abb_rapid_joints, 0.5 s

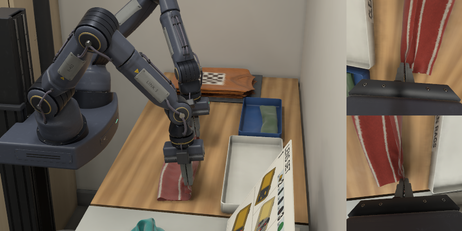R joints 13 38 5 104 -41 34 -70, 486 -272 58, 13 -1 -99, 99 6 13, 2. L joints -12 50 12 103 -53 40 -22, 463 43 57, 13 0 -99, -99 -6 -13, 2. Torso joints 530. Base. Camera 702 -1640 893, -17 90 -41, 98 18 -1
T_ROB_R: MoveAbsJ [13.3,37.8,5.3,103.9,-41.5,34.3,-70.2], vmax, fine, tool0;
T_ROB_R: g_MoveTo 1.9;
T_ROB_L: MoveAbsJ [-12.5,50.0,12.1,103.2,-52.6,40.1,-22.5], vmax, fine, tool0;
T_ROB_L: g_MoveTo 2.3;
Set_torso [530.4];
Set_base [0.0,0.0,0.0];

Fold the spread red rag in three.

T_ROB_R: MoveAbsJ [-3.3,35.8,-20.9,123.6,-61.8,3.9,-46.8], vmax, fine, tool0;
T_ROB_R: g_MoveTo 0.0;
T_ROB_L: MoveAbsJ [-31.7,49.2,-5.2,122.5,-81.7,21.6,19.2], vmax, fine, tool0;
T_ROB_L: g_MoveTo 0.3;
Set_base [-0.2,-0.1,0.0];
